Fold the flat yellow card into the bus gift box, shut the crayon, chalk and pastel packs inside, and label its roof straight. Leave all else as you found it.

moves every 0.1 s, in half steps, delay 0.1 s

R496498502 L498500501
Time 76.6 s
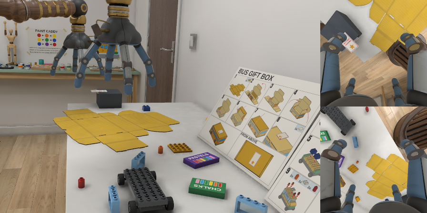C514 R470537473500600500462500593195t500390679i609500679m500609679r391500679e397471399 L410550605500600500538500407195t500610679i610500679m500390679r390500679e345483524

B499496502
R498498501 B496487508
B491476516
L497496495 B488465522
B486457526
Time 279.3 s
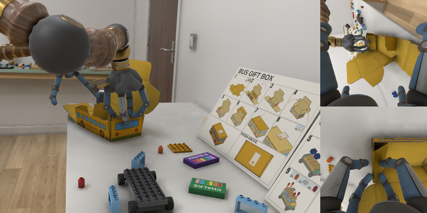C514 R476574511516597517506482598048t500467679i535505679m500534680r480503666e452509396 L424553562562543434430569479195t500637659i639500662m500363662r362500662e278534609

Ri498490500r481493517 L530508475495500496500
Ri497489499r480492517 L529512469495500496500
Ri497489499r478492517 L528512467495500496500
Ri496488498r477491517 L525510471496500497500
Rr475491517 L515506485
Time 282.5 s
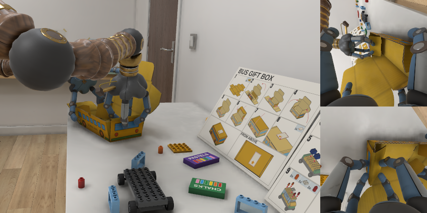C514 R475576511496594534505466594045t500468679i534502679m500533679r466499679e445515387 L444563543564534431435572476195t500624670i625500670m499377671r363500662e295545600

L486508507t500490506i486500507m501513506
Ri499496501r503502499 L486508507501500497500t500491504i486500505m500513503
L488506506503500496500t500492502i488500502m500510501
Ri499495501r504503500 L491504505t500494501i489500501m500511501
L495504503t500497500i489500500m500512500
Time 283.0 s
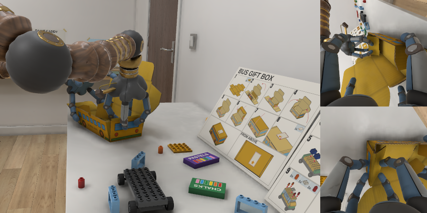C514 R475576511496594535506465594046t500467679i534503679m500533679r466499679e445516387 L441565545565533432437575477192t500609679i605500679m500396679r363500662e291546598

Ri498494500r504503499 Li489500500m500512500
Lt500498500i489500500m500511500
Ri498494499 Lt500497500i489500500m500512500
Ri498493499 L497498499502500499500t500495500i489500500m500512500
Ri497493499r504504499 Lt500503500i489500500m500511500
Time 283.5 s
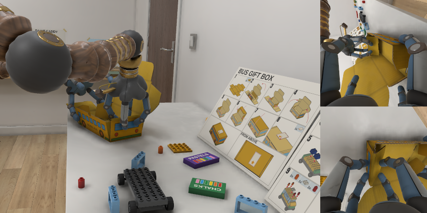C514 R475576511496594535506465594046t500467679i534502680m500533679r467499679e445516387 L440565546565534432437575477171t500604679i588500679m500413679r363500662e290546598

Li496500500m500505500
Rr504504498 L498500501i496500500m500504500
Ri497492498 Lt500497501r502500502
Ri496492498 Lt500488503i487500500m500513500r511500507
Lt500479503i475500497m500525497r523500512
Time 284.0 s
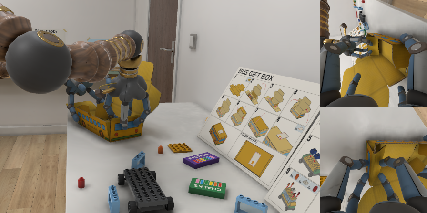C514 R475576511496594535506465594046t500467679i534502679m500533679r467499679e445516387 L440565546565534432438575478164t500607679i579500679m500424679r363500662e290546598

Ri496491498 Lt500471503i466500494m500534494r533500514
Rr505505498 Lt500477502i474500495r527500510
Lt500474498i478500494m500522494r534501510
Rt500501500i497490499r507508498 Lt500474496i481500495m500519495r535501510
R494506501500496500500r508509498 Lt500475494i483500495m500517495r534500508
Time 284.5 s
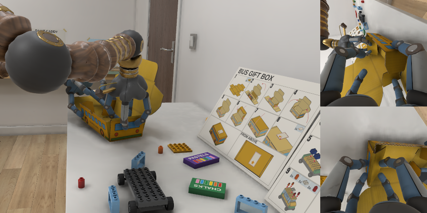C514 R475576511497594535507465594047t500466679i533502678m500533679r465496679e445516387 L440565546565535432437575478101t500580682i542500674m500460673r395500677e290546599

Ri497488500r509510498 Lt500483496i490500499m500510499r519500504
Ri497487500r510511498 Lt500485497i492500501m500508501r511500498
R492506502i498486500r510512497 Lt500493499i499500504m500501504r499500497
Ri498485500r511513497 Lt500496501i502500505m500498505r493500497
Ri499484500r512513496 Li505500505m500496505r490500498
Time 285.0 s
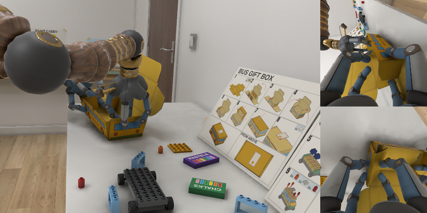C514 R475576511497593536507465593046t500467679i532504678m500533679r464495680e445516387 L440565546565534432437575478062t500558677i525500672m500477672r427500682e290546599

Ri499483500r512514496 Lt500499501i505500504m500495504r490500499
Ri499482499r512515495 Lt500499500i505500502m500495502r491500498
R492506502499498498500r512516495 L498502501496500497500t500499500i504500501m500496501r493500499
R492506502499504498500i499481498 L497512506493500495500t500499500i504500501m500496501r494500499
R492506502497508499500i498480498r513516494 L496520509490500494500
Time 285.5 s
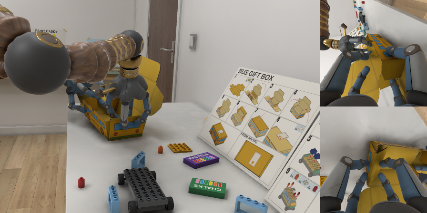C514 R475576511497593536508464593046t500467679i533504679m500533679r465497680e444517387 L440566546565533431437575477073t500562679i533500677m500470677r414500680e290547598

R493504504497510499500i498479498r512515494 L496522509489500492500t500498500i503500501m500498501r497500500
R493502504499512498500i497479498r512514494 L496520509489500492500t500506501i513500504m500487504r492500499e497522468
R493502504498510496500 L497518506489498492500t500537499i553500505m500446506r474500494e500518473
R494502501498506496500i496482497 L496512505t500563485i587500491m500413493r458499485e501512481
Ri495483497r511510495 L496504502t500557482i581500482m500414482r459499483
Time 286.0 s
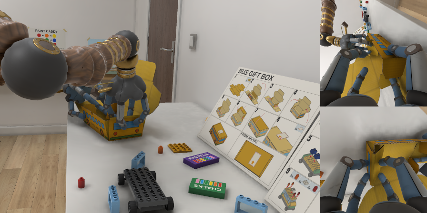C514 R475576512501593536521465591046t500467679i535499679m500533679r468503679e443519387 L439571548567522429442576470103t500575681i550500683m500452683r403501679e288552590

Rr510508495 L495496507t500538482i557500478m500445480r467499482
Ri494487497r509507495 L488500515t500534482i528500485m500471484r481500488
Ri492488497r506503497 L480500531t500533480r495500497
Rr505501498 L473496548t500530480r500501499
Ri491489497r504500498 L481496550505508497500t500524482r503501501
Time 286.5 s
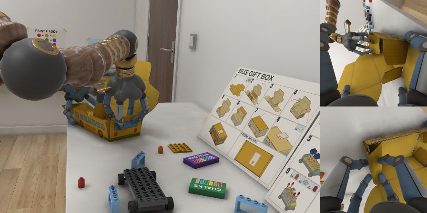C514 R474576512502593536522465591047t500467679i536494679m500533679r472509677e443519387 L437569552567520429442574466195t500619669i637500663m500364663r358499659e286552589

Ri490490496r503499498 L500496538504516498500t500517486r503501501
Ri490491496r502498499 L514494527501518497500t500514489
Ri490492496r502497499 L519490524499518498500r498500499e556472538
Rt500502499i489493496r501500499 L517488520499518498500e556470538
Rt500503499i489494496r501499500 L516488517497516499500t500509494e554474530
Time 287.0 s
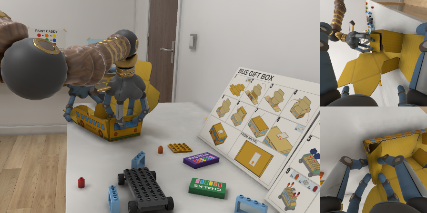C514 R474576512502593536522465591048t500466679i536493680m500533679r471505677e443519387 L437566561559519421437572471195t500637657i638500662m500362662r364500663e293547597

Ri489494496r501498500 L516490510497510499500t500508494e543482518
R496504500499498498500t500503499i489495495r501497500 L516494501499506498500
Rt500503499i489496495r501497500 L514498493t500506495
Rt500504499i489497495 L513502491
Ri489497495r500498500 L509502491t500505496
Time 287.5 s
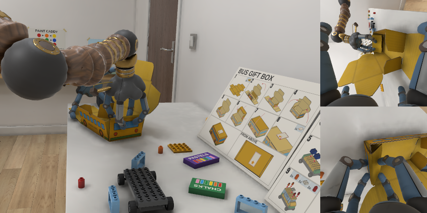C514 R474576512502594535522465591047t500466679i534495679m500533679r469501678e443519387 L441564563551517416435572475195t500639657i638500662m500362662r361500661e303543601

Ri489498495
R498502501i489499496r499499501 L499500498t500504496
Rr498500501 Lt500503497
Ri489499496
Ri489499496 Lt500502498
Ri489499496
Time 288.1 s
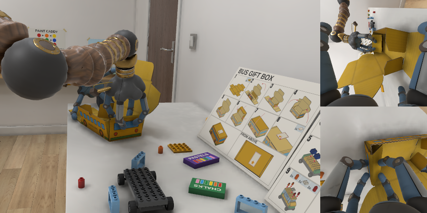C514 R474576512502594535521465591046t500468679i532499679m500533679r468500679e443519387 L443565562551517416435572475195t500640657i638500662m500362662r361500661e305543601

Ri490499496 Lt500501499
Lt500500499
L496498500t500499500
Ri492498496 Lt500499501
Ri493498497 L496498500t500498502
Lt500498502
Rt500501499i494497497
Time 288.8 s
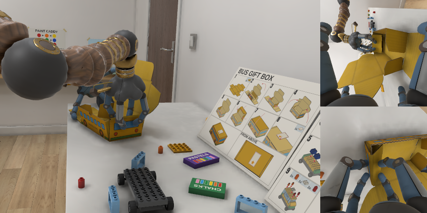C514 R474576512502594535521465591045t500468679i530501678m500533679r467500679e443519387 L442565562551517416435572475195t500639657i638500662m500362662r361500661e304543601

Lt500499501
Rt500501500i495497498 L492498502
L486498503500498500500
Ri496497498 L482500496502494499500
Ri496497499 L482500487501492497500
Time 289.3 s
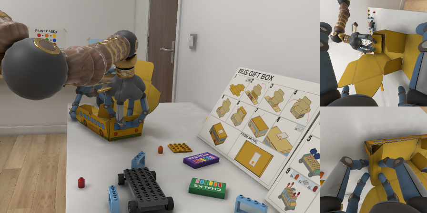C514 R474576512502594535521465591045t500468679i531500678m500533679r467500679e443519387 L441565562552517417435572474195t500637659i638500662m500362662r361500661e302544601

L484498482501492497500e471516484
Rt500501500i497496499 L488498477503492496500e474514484
L495498478500494496500e489512483
Ri498496499 L503498480
L510502481496500497500
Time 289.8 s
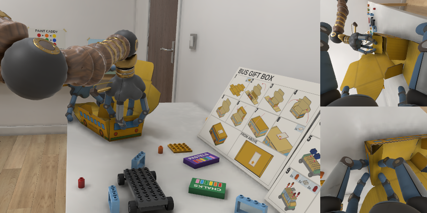C514 R474576512502594535521465591046t500468679i531500678m500533679r467500679e443519387 L438565557559516421440574470195t500637659i638500662m500362662r361500661e294548595

Rt500500499 L510502481
Ri499496499 L505500488497500499500
Ri499496500 L501498497499500498500
hold
Rt500501500i500496500
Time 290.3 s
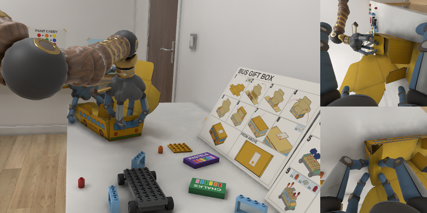C514 R474576512502594535521465591046t500467678i531500678m500533679r467500679e443519387 L440565554559514420441575469195t500637659i638500662m500362662r361500661e296550593

hold
Ri501496500
Ri501496501 L499498498
Rt500501501 L503500492498500501500
L506500486
L510500484497500499500
Ri500497500 L511500483
L511498483
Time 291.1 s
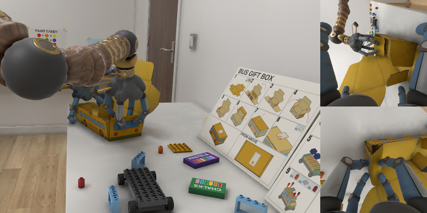C514 R475576512502594535521465591046t500467679i533500679m500533679r467500679e443519387 L442565552559513420441574468195t500637659i638500662m500362662r361500661e298551592

L507498487t500497503i496500501m500503501r504500502
Rt500500499 Lt500492508i490500505m500510505r510500506
Lt500488510i487500507m500513507r513500508
Lt500489509i487500508m500512508r512500508
L498500501t500489508i490500507m500510507r509500506
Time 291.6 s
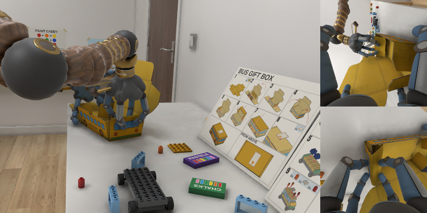C514 R474576512502594535521465591046t500467679i533500679m500533679r467500679e443519387 L444565549559512420441574468195t500629666i630500666m500370666r369500666e299551591

Ri500498500 L496500502t500491506i488500508m500512508r510500506
L493500504t500491506i488500508m500513508r513500508
Rt500501500 L492500506t500492505i488500506m500513506r502500500e497496508
L490500507502500499500t500498502i488500504m500512504r499500499
L488502511503500501500t500506496i488500502m500511502
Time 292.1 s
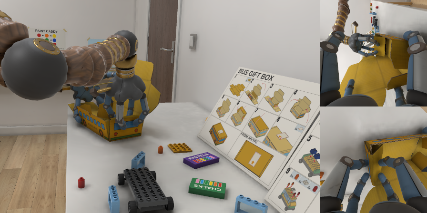C514 R474576512502594535521465591046t500467679i533499679m500533679r467500679e443519387 L443566550559512420441574468195t500616676i613500677m500388677r382499674e298551591

Ri499498500 L488502511i489500500m500511500
Li488500500m500512500
Li489500500m500511500
Lt500488506i494500501m500506501r508500504
Lt500477510i481500503m500519503r524500509
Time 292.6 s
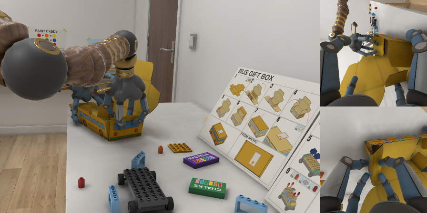C514 R474576512502594535521465591046t500467679i533500679m500533679r467500679e443519387 L441566552559513420440574469195t500621672i594500679m500406679r380500672e297551592

Ri498498499 Lt500489506i498500500m500502500r504500503
L497498499t500493503i498500500m500502500r502501501
Lt500485504i489500500m500511500r515505505
Lt500475506i472500499m500528499r532504508
Rt500498500i500498500m500502500r498500500 Lt500472505i468500498m500532498r537505508
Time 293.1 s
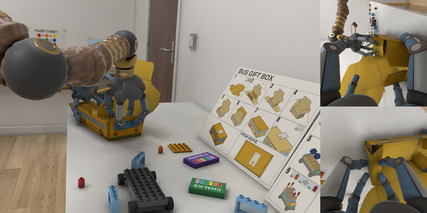C514 R474576512502594535521465591046t500467679i533500679m500533679r467500679e443519387 L441566552558514420440574469174t500609679i585500680m500415680r385497676e297551593

R496500500500496500500i501499499 Lt500475503i470500494m500530494r542506508
R496500500500490500500 Lt500467499i479500494m500521494r544511506
R495500498500488500500 L501500497t500466497i484500495m500516495r540513501
R495500498502490499500i501500500 Li492500497m500508497r538518500
Rr500501500 Li497500499m500503499r537523500
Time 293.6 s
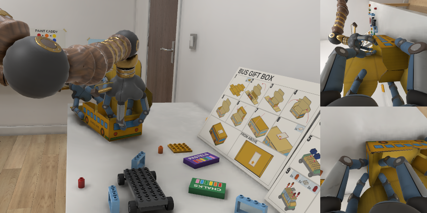C514 R474576511500594535515466593050t500465679i534499678m500535679r465499679e444518387 L441567552558514420440574469115t500591680i543500674m500457674r403486680e297550593

R496498500500498500500i501500501 Lt500473500i501500501m500499501r535526502
L498500501t500476500i505500502m500495502r531526502
R498498501r502501499 Lt500478500i507500502m500493502r528527502
Lt500480501i508500502m500492502r526527503
Rr503501499 Lt500481501i506500502m500494502r525526503
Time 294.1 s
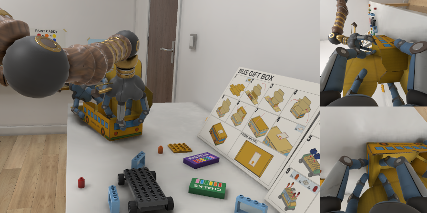C514 R474576511499594535513465593050t500465679i535500679m500535679r464500679e444518387 L441567552558514420440574469114t500590678i544500675m500456675r402486678e297550593

Lm500496501
L497500499t500478501i499500500m500501500r530524504
Rr503501499 Lt500477501i497500499m500503499r533523504
L499500498
Ri499499500
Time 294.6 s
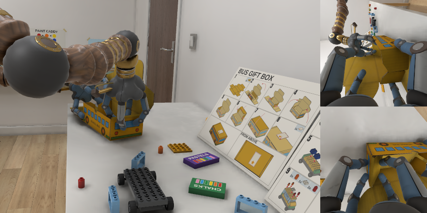C514 R474576511499594535513465593050t500465679i535500679m500535679r465500679e444518387 L441567552558514420440574469118t500590678i548500676m500452676r399489678e297551592

hold
hold
R498504501495502496500t500505500m500495500r501500500 L497502499t499478501r532523504
R497510504490506494500e516488518 L497506499
R499512503486506491500t500501500m500495500 L498508501
R501512502486504490500m500495500r499500500 L499508498
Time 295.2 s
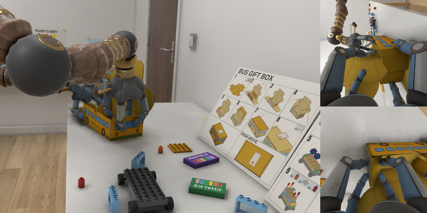C514 R474577512502595532514468594044t500468679i535500679m500532679r465500679e445517389 L441568552559514420440574469117t500590678i547500676m500453676r399489678e297551592

R501510502488502490500m500495500r499500500 L499504498
R502506499489502492500t500499500m500495500 L497502499
R501504497489504492500t500501499i498500499m500499499r501500499 Lt499478501i501500500m500499500r531523504
R501504497489504492500t500509496i487500495m499488494r513500495
R499502498492502493500t500517492i475500488m499477487r524500489
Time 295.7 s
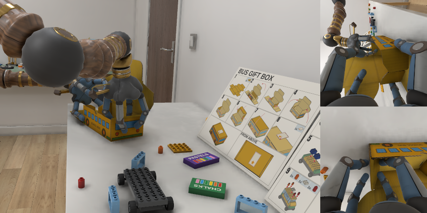C514 R475580511511597520515478596040t500467679i535500679m501527679r465500679e449514394 L441570552559513420441574469117t500590678i547500676m500453676r399489678e297552591

R499500498495500496500t500521489i470500483m499470481r530500484
R499500498t500515492i480500489m499477486r521500489 Lt499477501i499500500m500501500r533523504
Rt500511495i491499496m498485491r515502492
Ri493498498
R498500501i493498497r512504493
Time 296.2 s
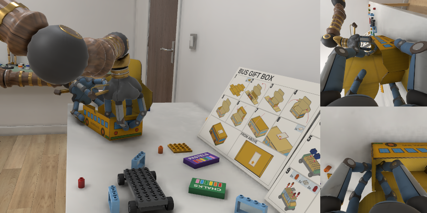C514 R475581511514598516515482597012t500481673i514501670m502513671r483497671e450513396 L441570552558514420440574469117t500590678i547500676m500453676r399489678e297552591

Rt500508496i495498498m497487493r509505495
R496500500t500510494i492497496m497485491r512505493 Lt499478501r532523504
Ri493497496 Lt499478501i501500500m500499500
Lt499478501r531523504
Rm497485490r512506492 Lt499478501
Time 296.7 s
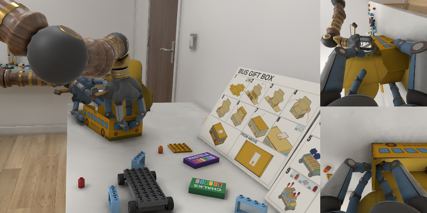C514 R475581511514598516515482597011t500481673i514501671m502513673r483497672e450513396 L441570552558514420440574469117t500590678i547500676m500453676r399489678e297551591

Ri493496496 Lt499478501
Rm496485490 Lt499483501r526513504
Lt500494501r508504502
Rr513507492 L501496497501498497500t500501500r499500500
Ri494495497 Lt500502500i501500500m500499500r498501500
Rt500511493 L500496496502498499500t500501500i503500500m500497500r498501501
L500496496504500498500t500501500r499501501
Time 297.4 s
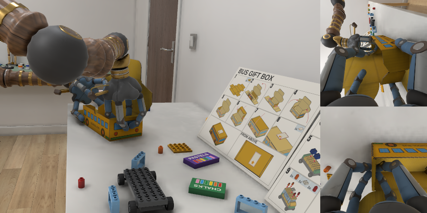C514 R475581511514598516515482597011t500481673i514501671m502513672r484497672e450513396 L441569552558514420440574470120t500593678i547500676m500453676r396488677e297551591

Rt500506496i501495501m495491495r506508497 L498494496504500495500t500503500i509500501m500491501r496503501
Rt500505497i503494502m495493496r504508498 L497492495507498496500t500506500i521500502m500479502r491505498
Rr504509497 L498490492509498495500t500510500i532500503m500468503r484506494
Ri501494500r505508497 L499488489511500494500t500508501i538500502m500462502r484508491
Rt500505497i498496499 L499488489513500495500t500512500i537500501m500463501r483507489e499488516
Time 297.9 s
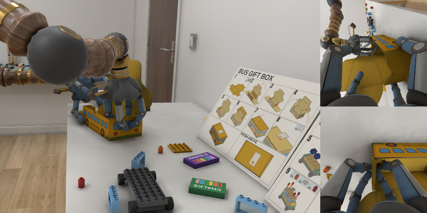C514 R475581511514598516515482597012t500482673i517499673m502513673r483498672e450513396 L442568551559517421443577473147t500600678i567500678m500433678r386493676e296551592

L499486489513500495500t500514497i526500500m500474500r483504489
Rr505508497 L496486488513500495500t500515493i524500495m500476495r486502491
L497486490512500496500t500516490i521500492m500479492
L498488492510500497500t500516489i519500490m500481490
Rm494492495 L498492492507500496500t500508494r498500499
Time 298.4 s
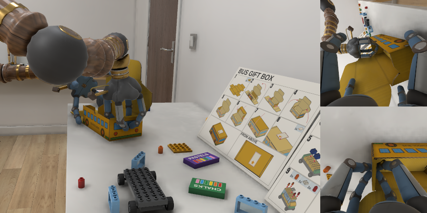C514 R475581511514598516515482597012t500482673i518499673m502514673r483499672e450513396 L442565548560524424446582483195t500621672i613500676m500387676r364500662e295549595

L496494497505500497500
L483494520507498501500t500502498
L469486543509498504500t500501498e474478527
L458468558507498505500t500500499e467466540
Rr505509497 L453452556507496505500t500496503i497500502m500502502r504500502e459456546
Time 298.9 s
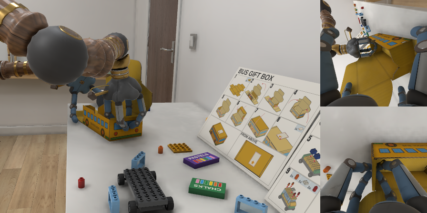C514 R475581511514598516515482597012t500482673i518499673m501514673r483499672e450513396 L438563552561530427446583489195t500630665i625500669m500375669r361500661e291546599

Ri498497498 L442440531507486501500t500491508i491500506m500508506r510500505e427448545
L430434500507478496500t500490509i488500508m500512508r513500508e398462521
R499498498 L435442480505474493500t500489507i489500507m500513508r513500508e403482496
Ri498497499 L453458466503474494500t500489506i488500505m500513505r511500507e425476499
L465466459503474494500t500490505i488500503m500512503r511500507e440472502
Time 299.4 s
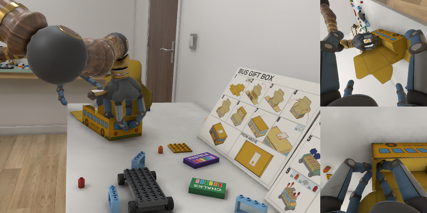C514 R475581511514598516515482597012t500482673i518499673m501514673r483499672e450513396 L423548558573534440449585486195t500619674i615500676m500385676r374500668e268536606

L467468459503474492500m500509501r512500507e448504473
L477474456503476492500t500494501r511500506e462550432
Rt500506496i496497498m494490494r506508496 L492480450503476494500t500494500r511500504e485578402
L501484450503476494500t500495500r510500502e500582387
L506488452503476494500t500502500i495500501m500504501r501500501
